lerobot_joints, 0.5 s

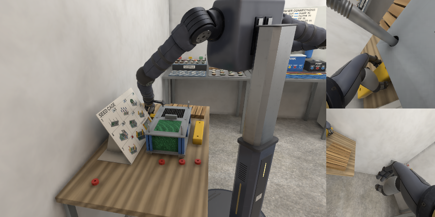R joints -64 54 47 116 99 -29 -41, 360 -470 310, 29 8 -95, 91 28 30, 14, tips 15 32 125, 24 61 125, 6 61 125, -10 40 66, -22 39 60. L joints 45 25 -85 51 48 -15 -2, 603 182 30, 18 18 -97, -71 70 0, 48, tips 15 -15 124, 24 -78 125, 6 -78 125, -9 -40 61, -20 -38 54. Torso joints 909. Base. Camera -556 776 647, 78 -48 -40, -54 -84 -3
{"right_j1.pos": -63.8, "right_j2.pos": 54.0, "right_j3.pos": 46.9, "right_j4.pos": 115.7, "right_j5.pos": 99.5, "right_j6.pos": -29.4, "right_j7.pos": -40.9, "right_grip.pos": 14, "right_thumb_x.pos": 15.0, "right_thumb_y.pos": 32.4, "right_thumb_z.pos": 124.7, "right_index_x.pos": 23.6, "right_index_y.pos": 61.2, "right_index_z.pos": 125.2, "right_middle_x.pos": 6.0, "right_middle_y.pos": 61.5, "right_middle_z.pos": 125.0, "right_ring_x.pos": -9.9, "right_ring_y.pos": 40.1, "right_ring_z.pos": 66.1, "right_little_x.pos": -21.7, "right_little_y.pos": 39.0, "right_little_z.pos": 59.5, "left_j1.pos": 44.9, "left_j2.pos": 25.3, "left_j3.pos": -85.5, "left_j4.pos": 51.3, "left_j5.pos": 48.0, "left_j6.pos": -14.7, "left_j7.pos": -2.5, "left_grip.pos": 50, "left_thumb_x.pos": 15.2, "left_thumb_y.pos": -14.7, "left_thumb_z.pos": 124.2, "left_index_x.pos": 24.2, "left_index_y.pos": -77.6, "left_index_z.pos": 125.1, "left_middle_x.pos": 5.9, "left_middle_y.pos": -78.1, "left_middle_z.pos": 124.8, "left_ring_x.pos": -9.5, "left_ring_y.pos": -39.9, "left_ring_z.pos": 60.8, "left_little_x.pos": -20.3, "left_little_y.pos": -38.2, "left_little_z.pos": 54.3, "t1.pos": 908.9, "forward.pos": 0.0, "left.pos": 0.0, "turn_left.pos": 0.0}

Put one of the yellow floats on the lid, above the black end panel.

{"right_j1.pos": -63.7, "right_j2.pos": 54.0, "right_j3.pos": 46.8, "right_j4.pos": 115.6, "right_j5.pos": 99.6, "right_j6.pos": -29.4, "right_j7.pos": -41.1, "right_grip.pos": 14, "right_thumb_x.pos": 15.2, "right_thumb_y.pos": 33.2, "right_thumb_z.pos": 124.4, "right_index_x.pos": 23.2, "right_index_y.pos": 61.5, "right_index_z.pos": 125.0, "right_middle_x.pos": 6.1, "right_middle_y.pos": 60.8, "right_middle_z.pos": 125.1, "right_ring_x.pos": -10.2, "right_ring_y.pos": 40.1, "right_ring_z.pos": 66.5, "right_little_x.pos": -21.4, "right_little_y.pos": 39.1, "right_little_z.pos": 59.9, "left_j1.pos": 46.7, "left_j2.pos": 33.7, "left_j3.pos": -80.3, "left_j4.pos": 69.2, "left_j5.pos": 41.3, "left_j6.pos": -26.3, "left_j7.pos": 3.9, "left_grip.pos": 35, "left_thumb_x.pos": 17.2, "left_thumb_y.pos": -43.7, "left_thumb_z.pos": 117.3, "left_index_x.pos": 22.7, "left_index_y.pos": -62.7, "left_index_z.pos": 122.3, "left_middle_x.pos": 5.4, "left_middle_y.pos": -64.1, "left_middle_z.pos": 121.6, "left_ring_x.pos": -9.8, "left_ring_y.pos": -40.3, "left_ring_z.pos": 61.3, "left_little_x.pos": -20.1, "left_little_y.pos": -38.6, "left_little_z.pos": 54.5, "t1.pos": 909.3, "forward.pos": 0.1, "left.pos": 0.0, "turn_left.pos": 0.0}
